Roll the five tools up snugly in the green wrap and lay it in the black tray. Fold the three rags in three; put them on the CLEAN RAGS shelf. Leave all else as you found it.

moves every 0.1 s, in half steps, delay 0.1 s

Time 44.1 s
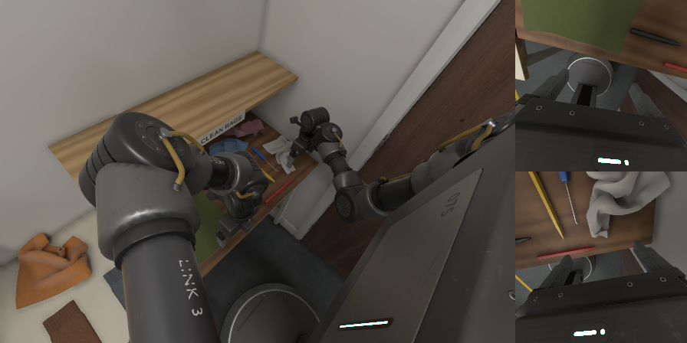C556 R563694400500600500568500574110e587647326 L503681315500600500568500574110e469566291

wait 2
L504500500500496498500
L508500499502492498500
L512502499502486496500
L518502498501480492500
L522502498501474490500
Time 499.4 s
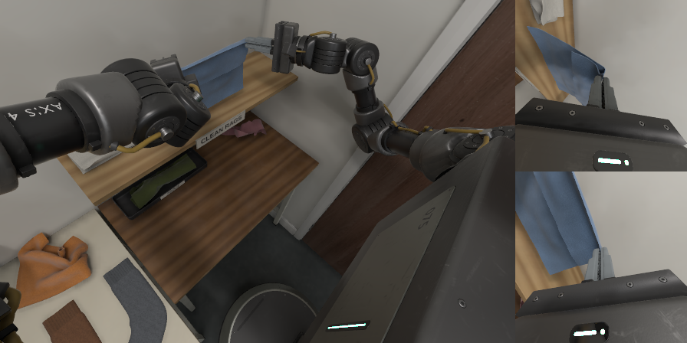C556 R501588412410518540492404526002e600625375 L461588370474532591471407524002e437538261

R503518548495502494500 L501516548500496498500
R493522545493502493500 L493522545500496496500
R482528540493502491500 L482528538499496494500
R475530533493502491500e471488507 L475532531499498492500
R471532529491500489500e467486507 L469532527497498492500
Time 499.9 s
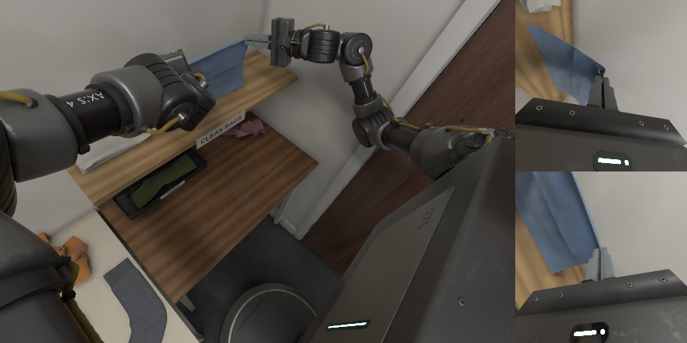C556 R499594424412525540487406531002e600621377 L460594381472533590467408523002e443543269

R469532527491500489500 L467532528495496492500
R467528530491500489500 L465528530495496492500
R467526532491502489500 L465526530495498492500
R467524534491502489500 L465524530495498492500
R465524530491500489500 L465524530495498492500
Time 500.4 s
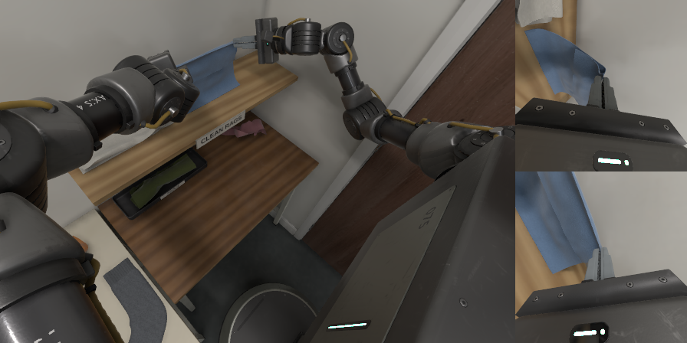C556 R490602433415537537478411539002e589615381 L451602390473539588460412527002e445551274

R465526528489500489500 L465526530495498492500
R469528527491500489500 L467528528495498492500
R471534527491500491500 L468534525495498492500
R472536525491500491500 L472534525493498493500
R476534523493502491500 L476534521495498492500
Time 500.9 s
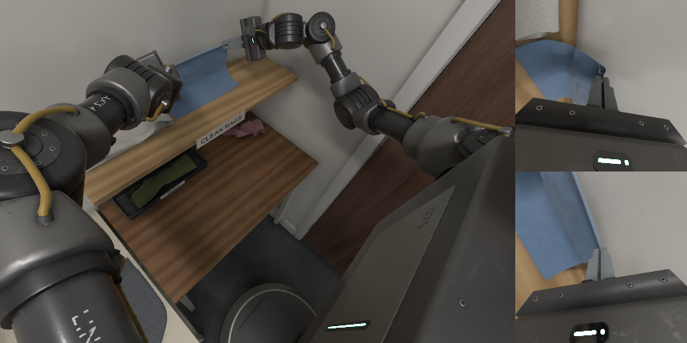C556 R483609439418547533471416546002e582610383 L443609396474544586455416530002e448556277

R482528520495502492500 L480528518495498492500
R487520513495500494500 L485522512
R491514507 L491514507498500496500
L496508502
hold
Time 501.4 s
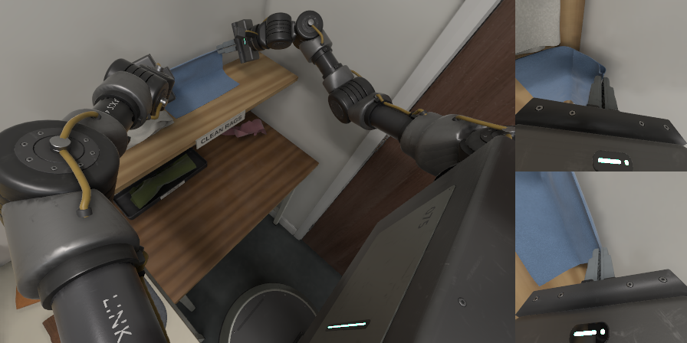C556 R479615443421552531467420549002e576605384 L439615400476549584450419532002e452563281

hold
R500500500
R500500500
R500504498498500498500 L500504498
R504510498496500496500 L502510496498498496500
R508518495495500494500 L505518493495498494500
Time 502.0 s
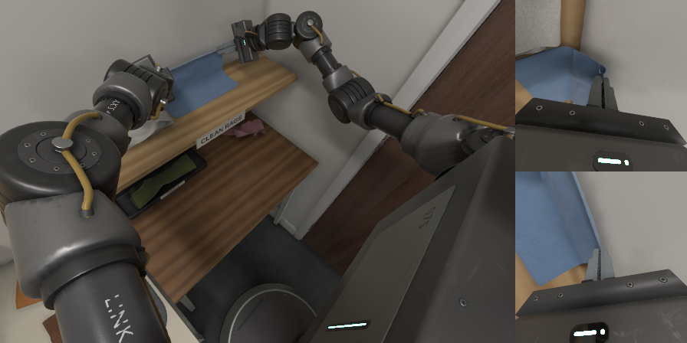C556 R479615443421553531466420550002e576605384 L439615400476549584450420532002e452563281

R511524491495500492500 L511524489493500493500
R517528486493500491500 L516526484493500493500
R520524482493500493500 L518524482493498495500
R522522480495500494500 L520522480493498495500
R522520480495500494500 L522522480493498495500
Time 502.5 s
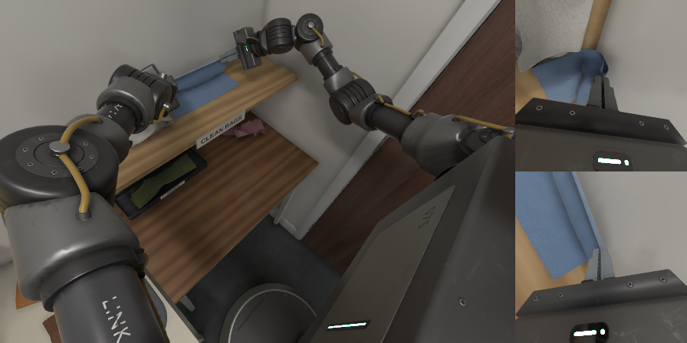C556 R482621440424559528462425554002e577606384 L443621397478554581446424536002e452564281

R522520480495500494500 L522520480493500495500
R522520482495500494500 L522522480494500497500
R522522480495500494500 L520522480496500496500
R522522480495500494500 L522522480496500496500
R520520480495500494500 L520520480495500494500
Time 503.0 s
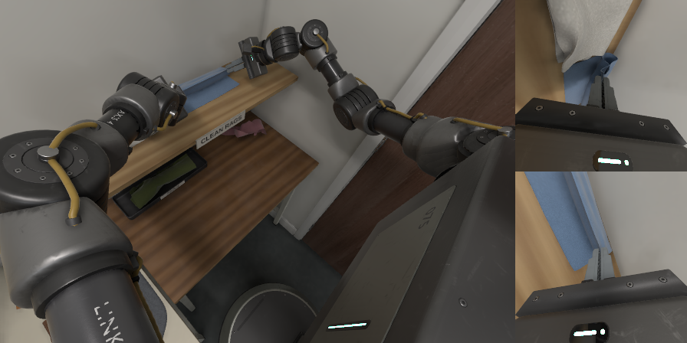C556 R488626435427563526459429557002e581610383 L448627392480559578443428539002e450564280

R522520480495500494500e509516493 L522520478493498495500
R520518482495500494500e510514495 L520518480493498495500
R518516482496500496500e514506501 L518516482494498497500
R515512486496500496500e519498504 L515512486496498496500
R511508491e517496504 L511508491
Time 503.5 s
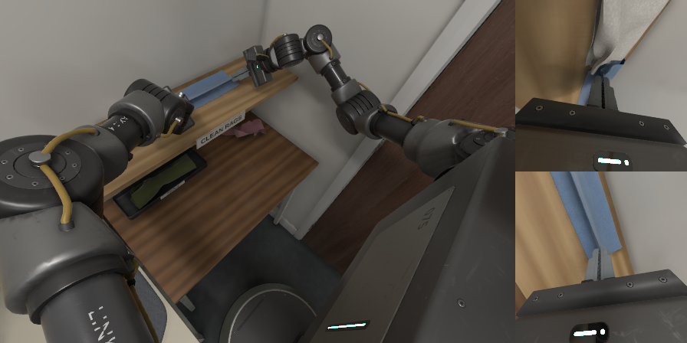C556 R493631430429567524456432559002e585613382 L453631387481563575439432542002e449565279

R508506495498500498500e511494505 L505504493498500498500
L502502496
R500500498
hold
hold
R504500498 L504500498
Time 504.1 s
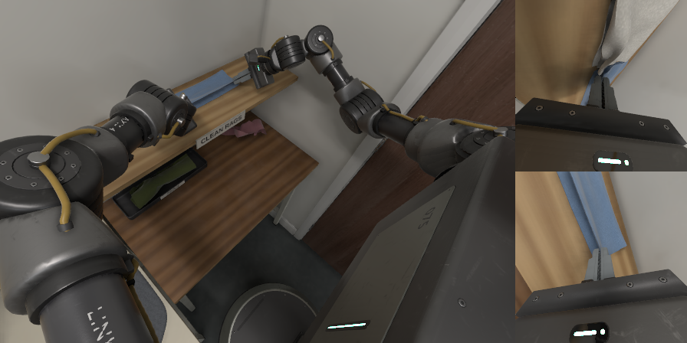C556 R494632429430568523456434560002e587613382 L454632386482564574439433542002e449565278

R506500495e513496505 L506500495
R508500495e517492506 L507500493
R506500495e517492506 L505500493
R504500496
hold
